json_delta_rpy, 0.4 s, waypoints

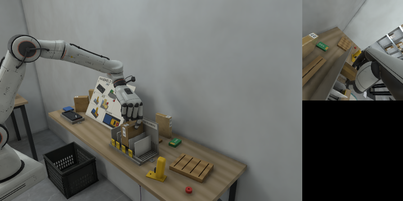R 553 -309 155, -14 2 -99, -26 -96 2, 33, tips 22 29 177, 21 103 178, 9 64 89, -15 61 79, -31 60 72. Base. Camera -225 -934 643, 79 51 -35, 54 -84 -3

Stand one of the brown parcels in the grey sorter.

{"arm": {"position": {"x": 1.9, "y": 0.2, "z": -26.4}, "rotation": {"roll": 0.1, "pitch": -0.8, "yaw": 0.0}, "grip": 0.13, "thumb": {"thumb_x": 0.4, "thumb_y": 15.4, "thumb_z": -2.6}, "index": {"index_x": 1.6, "index_y": -13.8, "index_z": -2.7}, "middle": {"middle_x": 0.0, "middle_y": -0.3, "middle_z": 0.6}, "ring": {"ring_x": 0.5, "ring_y": -0.2, "ring_z": -0.1}, "little": {"little_x": 0.7, "little_y": -0.1, "little_z": 0.1}}}
